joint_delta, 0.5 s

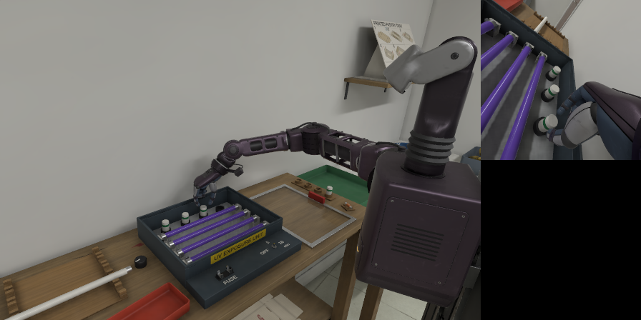R joints 86 48 -99 74 108 -43 -28, 602 -205 67, 2 2 -100, 70 71 3, 16, tips 12 20 104, 13 59 105, 5 36 61, -8 34 54, -18 33 50. Torso joints 654. Base. Camera 149 582 591, 36 -85 -38, -91 -40 4

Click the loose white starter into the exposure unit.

R502516485517490498504499t500500500i500499500m500500501r500500501l500500500 T504 B500500500
